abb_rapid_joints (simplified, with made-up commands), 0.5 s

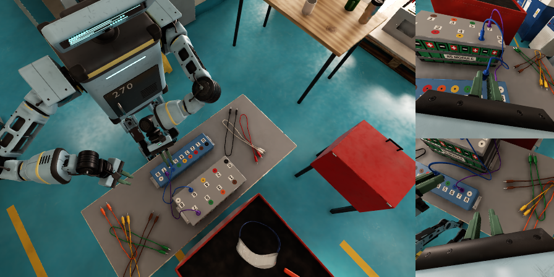R joints 62 74 -67 135 63 -63 24, 367 -255 189, 37 28 -89, 62 -79 1, 19. L joints 93 -4 -123 110 -160 90 -56, 403 -71 142, 83 -14 -54, -17 -99 0, 11. Torso joints 513. Base. Camera 734 -132 1149, -29 26 -92, 63 77 2
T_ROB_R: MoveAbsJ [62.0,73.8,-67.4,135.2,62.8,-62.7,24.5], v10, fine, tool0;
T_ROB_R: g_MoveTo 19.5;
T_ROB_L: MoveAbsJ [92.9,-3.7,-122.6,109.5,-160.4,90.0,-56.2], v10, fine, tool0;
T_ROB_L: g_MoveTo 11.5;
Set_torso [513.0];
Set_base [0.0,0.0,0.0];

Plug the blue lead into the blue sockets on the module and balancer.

T_ROB_R: MoveAbsJ [61.7,73.7,-67.7,134.9,62.7,-62.5,24.4], v10, fine, tool0;
T_ROB_L: MoveAbsJ [88.1,-5.9,-128.0,103.3,-164.0,86.8,-52.9], v100, fine, tool0;
T_ROB_L: g_MoveTo 0.5;
Set_torso [514.3];
Set_base [0.1,0.0,0.0];
